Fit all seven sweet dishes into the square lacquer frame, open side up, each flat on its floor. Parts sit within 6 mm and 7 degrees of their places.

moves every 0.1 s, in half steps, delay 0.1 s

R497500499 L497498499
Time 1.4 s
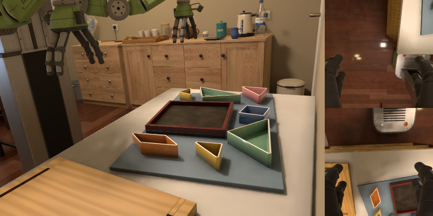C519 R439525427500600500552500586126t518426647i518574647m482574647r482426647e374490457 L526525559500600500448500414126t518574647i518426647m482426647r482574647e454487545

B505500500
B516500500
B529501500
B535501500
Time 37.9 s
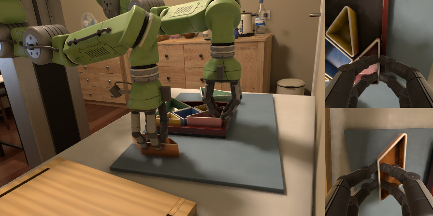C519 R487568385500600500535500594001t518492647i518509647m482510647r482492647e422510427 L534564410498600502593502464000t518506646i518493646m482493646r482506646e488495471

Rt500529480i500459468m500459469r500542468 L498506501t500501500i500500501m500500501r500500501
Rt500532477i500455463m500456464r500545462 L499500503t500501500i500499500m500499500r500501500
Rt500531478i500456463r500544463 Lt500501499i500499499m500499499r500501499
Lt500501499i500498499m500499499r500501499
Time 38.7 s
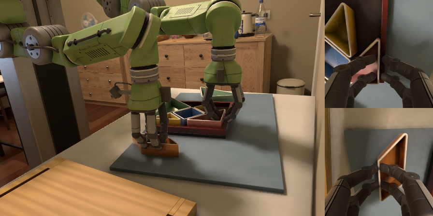C519 R487568385500600500535500594000t518494645i518507646m482508646r482495646e422510427 L534565410498600502593502464012t519514646i518486646m482486646r482513646e488494471

R499484503 L498488505
R498470501 L498478505
R498450501 L497466504
R500436504500498500500 L497460506500498500500t500502500i500498500m500498500r500502500
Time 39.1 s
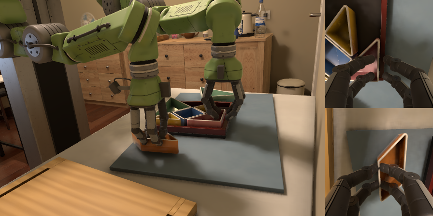C519 R487564384500600500535500594000t518494645i518507646m482508646r482495646e422509427 L534562410498600501593502464014t519515647i518485647m482485647r482515647e488495471

R509436513500492500500 L501460520500492500500
R521446523500482500500 L505470540500484500500
R540464538500468500500 L511484569500472500500
R557478549500456500500 L516492591500464500500
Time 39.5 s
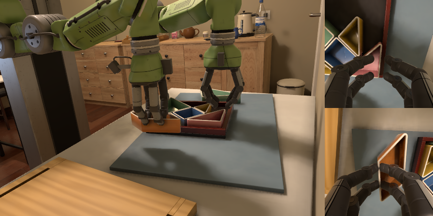C519 R490553387501600500527500596000t518494645i518507646m482508646r482495646e424503427 L535556415499600501596502471017t519517647i518483647m482483647r482517647e487497474

R571490563501444502500 L520498613500454500500
R580494571503436501500 L522498626502446499500
R589496580502430499500 L525500636502442499500
R593498585502426499500e573490519 L525500640502440499500
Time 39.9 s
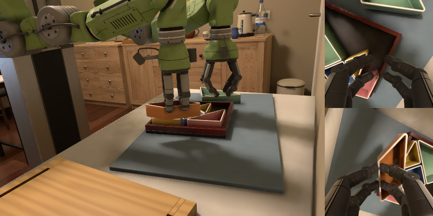C519 R505551400499600501486499599000t518494645i518507646m482508646r482495646e433499429 L539555438499600500600501505018t519517647i518483647m482483647r482517647e485509488

R596498585502424499500e579490522 L525502640502440499500
R596498585502424499500e583488525 L524506634503442501500
R592498583501426497500 L523508619501448502500
R584500576501430497500 L519508603501456502500
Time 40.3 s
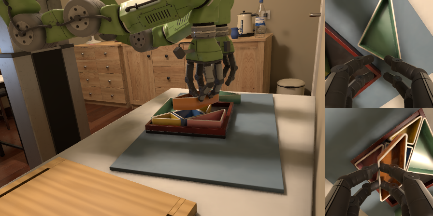C519 R523551415498600501442498582000t518494645i518507646m482508646r482495646e449495433 L544555462500600499591500540018t519517647i518483647m482483647r482517647e483517504

R574500565501440497500 L514506579502466499500
R562502555501448497500t500530479m500456464r500543465 L508504554502476499500
R545502540499462498500 L502502526
R530500527501474497500
